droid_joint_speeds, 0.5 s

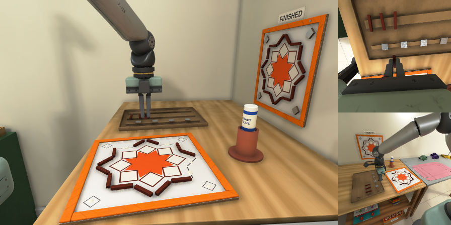R joints -26 37 25 92 -18 55 -37, 443 384 837, 0 0 -100, 100 7 0, 7. Torso joints 403. Base. Camera 492 -230 1024, 5 96 -29, 100 -5 -1

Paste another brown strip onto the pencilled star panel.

[0.45, -0.13, 0.01, 0.23, 0.04, -0.12, -0.46, 0.94, 0.000, 0.000, 0.000, 0.000]
